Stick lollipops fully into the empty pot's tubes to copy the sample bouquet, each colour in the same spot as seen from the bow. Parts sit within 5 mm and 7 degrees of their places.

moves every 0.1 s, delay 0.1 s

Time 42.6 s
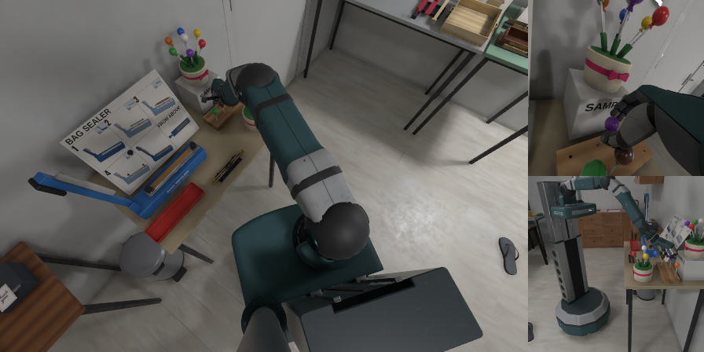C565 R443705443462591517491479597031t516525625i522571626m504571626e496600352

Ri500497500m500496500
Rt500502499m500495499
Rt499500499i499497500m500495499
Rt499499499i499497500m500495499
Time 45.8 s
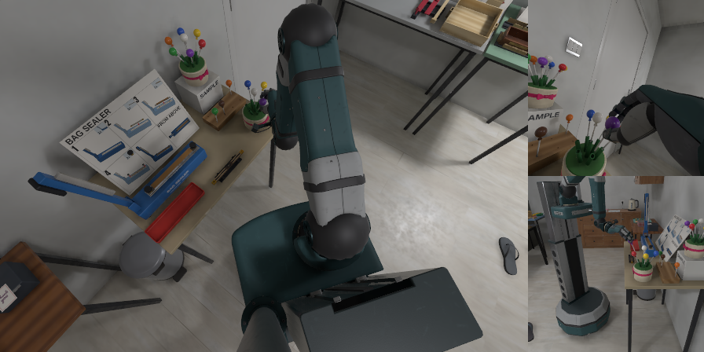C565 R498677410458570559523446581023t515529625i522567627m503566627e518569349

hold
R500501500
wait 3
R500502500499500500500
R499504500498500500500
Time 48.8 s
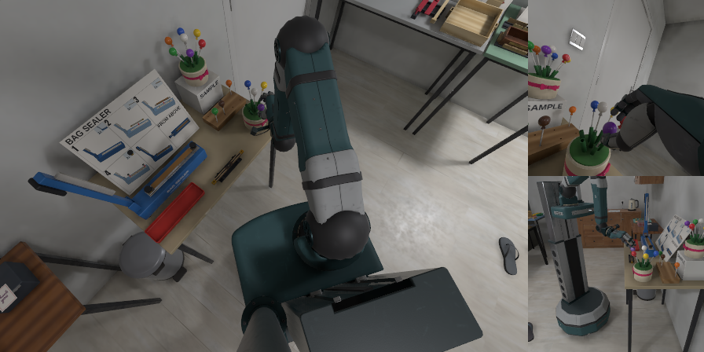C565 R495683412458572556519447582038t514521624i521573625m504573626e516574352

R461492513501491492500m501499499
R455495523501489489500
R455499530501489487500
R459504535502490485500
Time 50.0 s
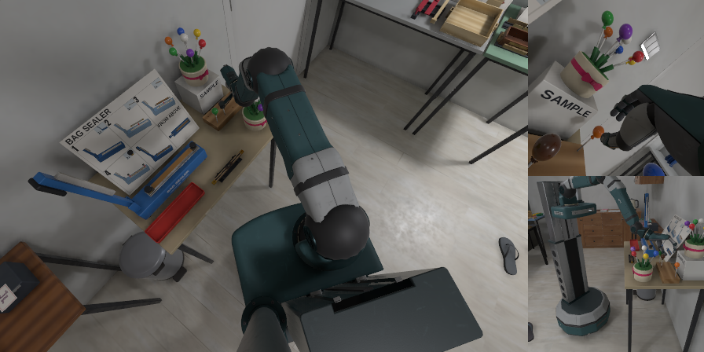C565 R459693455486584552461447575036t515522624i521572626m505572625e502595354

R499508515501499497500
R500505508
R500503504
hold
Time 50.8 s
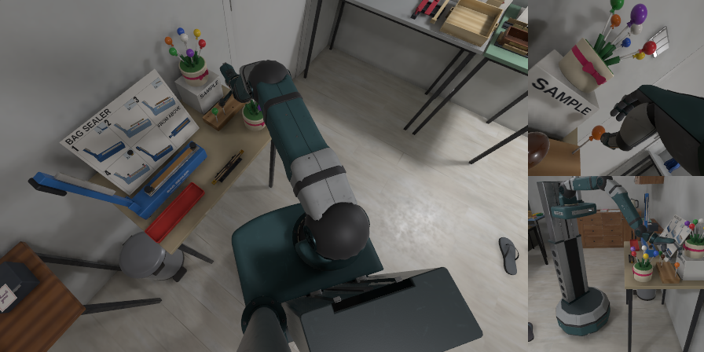C565 R459696459488584553459447574036t515522624i521572626m505572625e502602356

R499515506
R498518508
R498517509
R498514508
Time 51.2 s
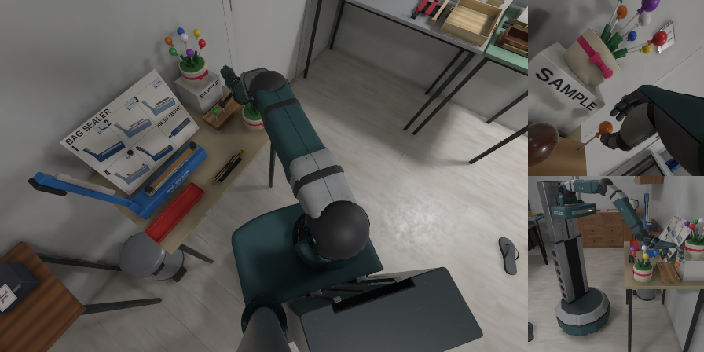C565 R458702462489584553459448575036t515522624i521572626m505572625e502611356

R498510506
R499506504
hold
R500501500500500500500
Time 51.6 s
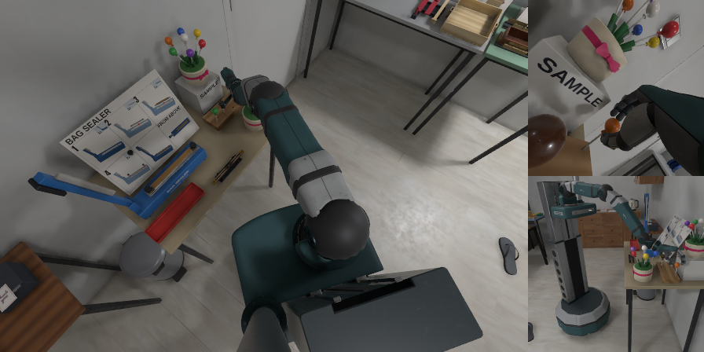C565 R457705464489584553459448575036t515522624i521572626m505572625e502616356

hold
R500500500
Rt501507500i500496500m499497501
Ri501497500
Rt501507500i501497500m499497501
Rt500504500i500497500m500497501
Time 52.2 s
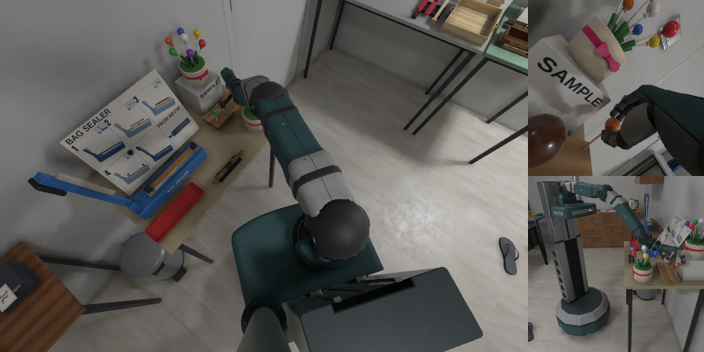C565 R457705464489584553459448575029t516526624i521569626m504570626e502616356

Rt500503500m500497501
Rt500505499i500497500m500496500
Rt500507499i500497500m500495499
Rt500508499m501495499
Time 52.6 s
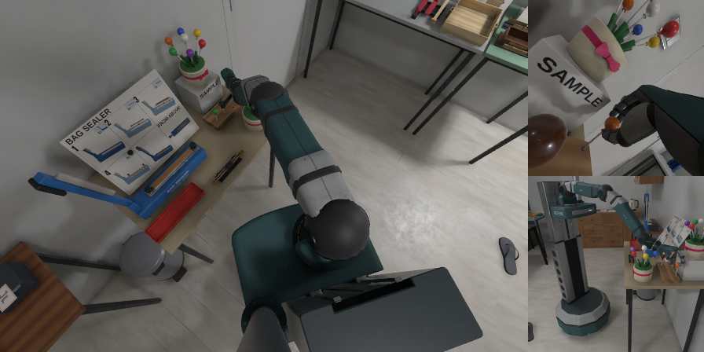C565 R457705464489584553459448575024t516529625i522568626m503567627e502616356

Rt500509498i500497500m501495499
hold
Rt499507498
hold
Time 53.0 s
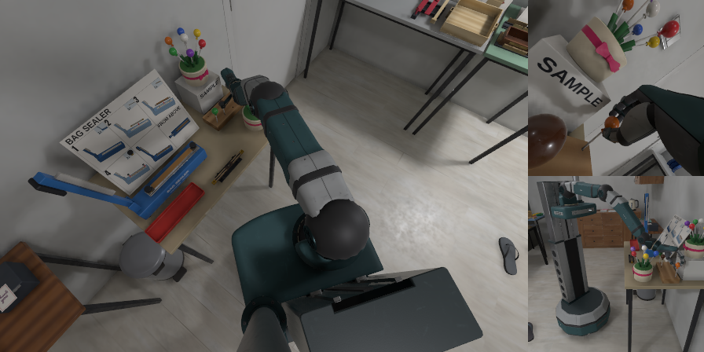C565 R457705464489584553459448575023t516530625i522569627m504567627e502616356

hold
R500493500
R500485499
R500477498
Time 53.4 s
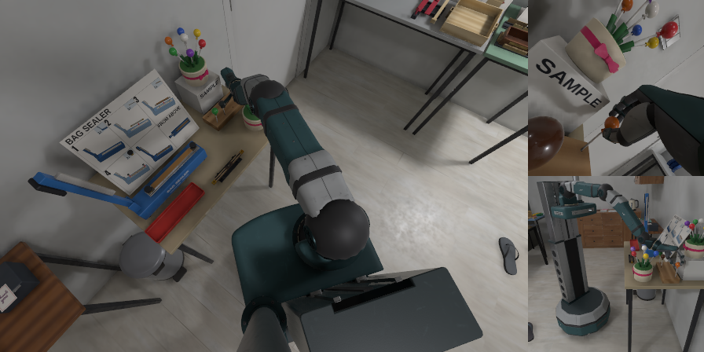C565 R457704464489584553459448575023t516530625i522568627m504567627e502615356

R500475494500499499500
R500473484499497495500
R502473472497495491500
R505472464496494487500
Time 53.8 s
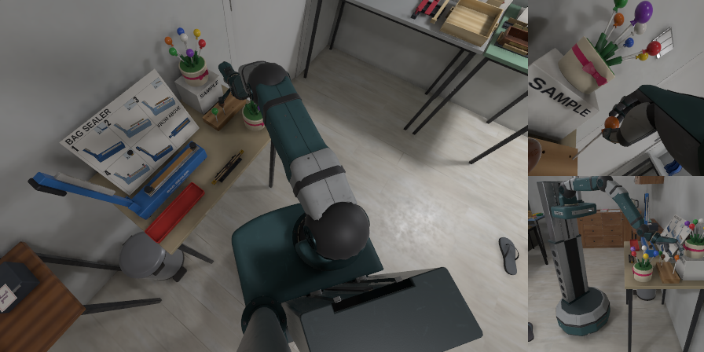C565 R458692458492585552453451574023t516530625i522568627m504567627e502597354

R507473461496492485500
R509474461495491483500
R511476461495491484500
R512479464496492486500
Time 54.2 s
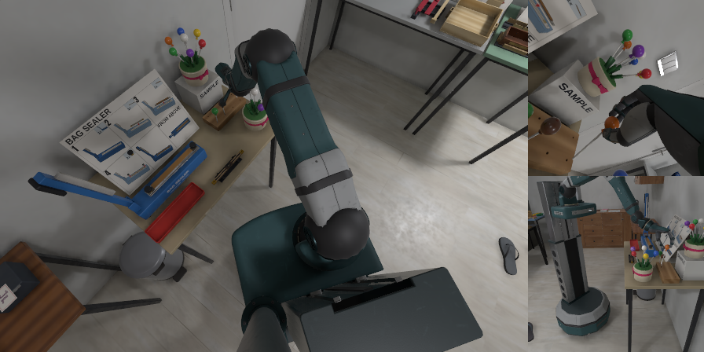C565 R462681441506588547436467569023t516530625i522568627m504567627e503575347

R512483468496494489500
R510490478497497493500
R507497489498499497500
R504502496
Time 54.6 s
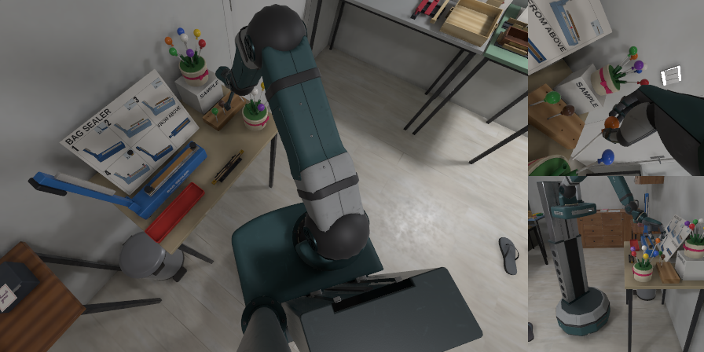C565 R466676432512588545429476566023t516530625i522568627m504567627e504565343

R502503499
hold
hold
hold
R502502500501501502500
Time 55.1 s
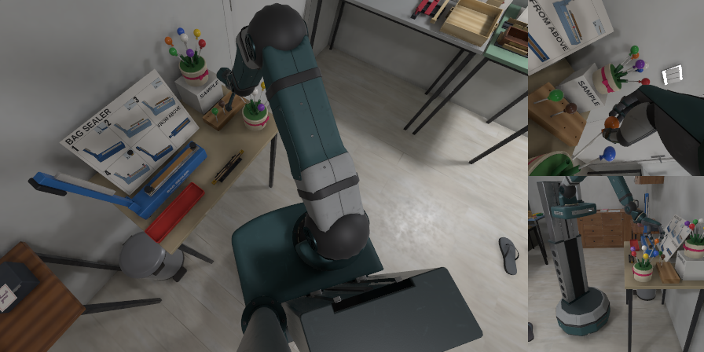C565 R467677431513589544429477566023t516530625i522568627m504567627e504565343

R504504499502502503500
R505505499502502503500
R504506500
R504508500
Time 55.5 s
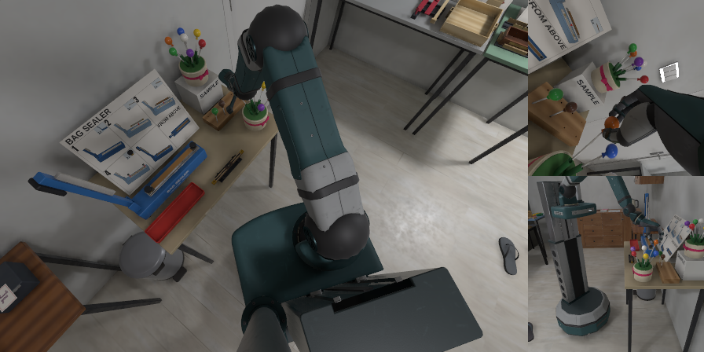C565 R468679431511588546431473568023t516530625i522568627m504567627e505567344

R505510500
R506512499500501500500
R507514499
R506513500501501500500
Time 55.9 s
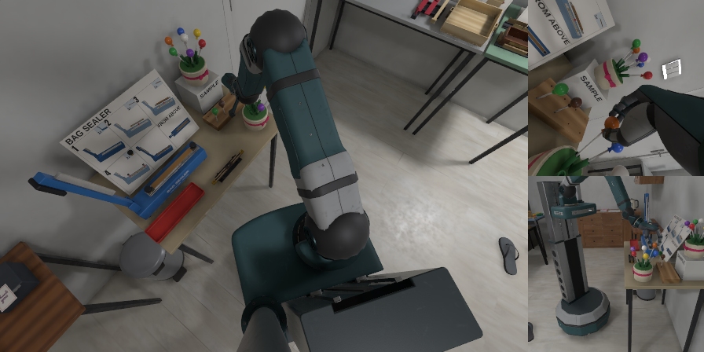C565 R470684431511588546432473568023t516530625i522568627m504567627e505570346

R506512500
R504508500
R502504500
hold
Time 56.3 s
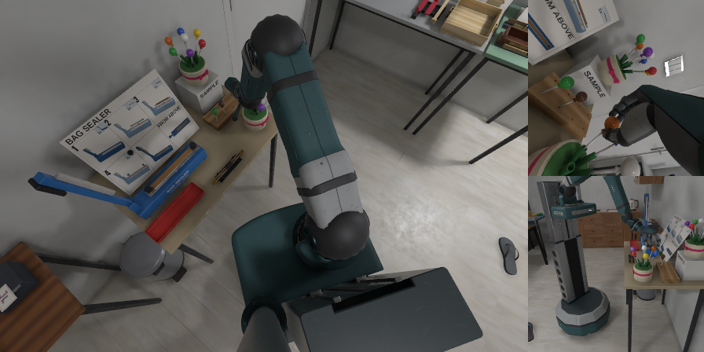C565 R472688431512588547432473568023t516530625i522568627m504567627e505572347

R501501499
hold
R501501500
Rt499500500i500498500m500496499
Ri500499500m500499500
Rt500499500i500501500m500501500
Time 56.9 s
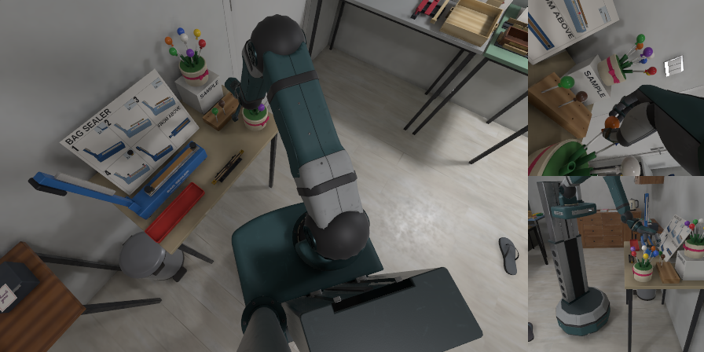C565 R472688431512588547432473568024t516529625i522569627m504567627e505572347

Rt500498500i500503500m500503500
R500500500t500495500i500506500m500505500
R499494498t500492500i499506499m500507499
R497488495t500495500i499502499m500504499
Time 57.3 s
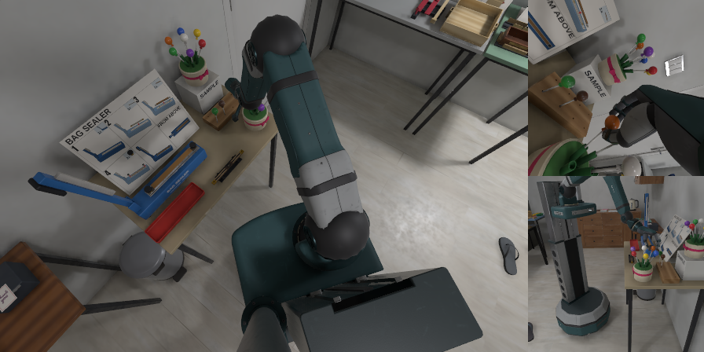C565 R472688431512588547432473569029t515527625i522572627m504570627e505572347

R496481492500500502500i499499499m500501499
R494477489499501504500m500499499
R489476486498503508500m500498499
R483479483497505513500i500499500
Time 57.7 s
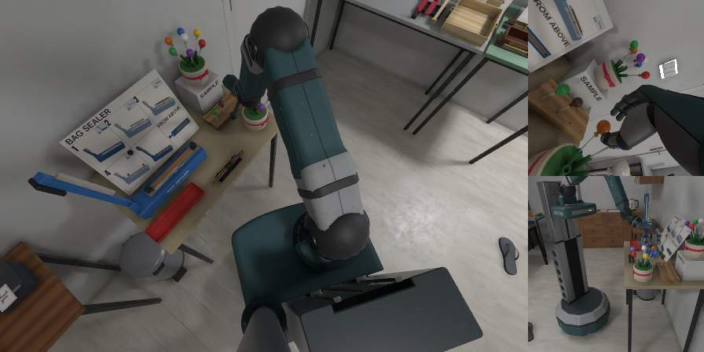C565 R470680427508589546434470569036t515522625i521573626m504573626e505564342

R478489483497505515500
R476500486496505516500
R476511490496505516500
R477518493496505516500
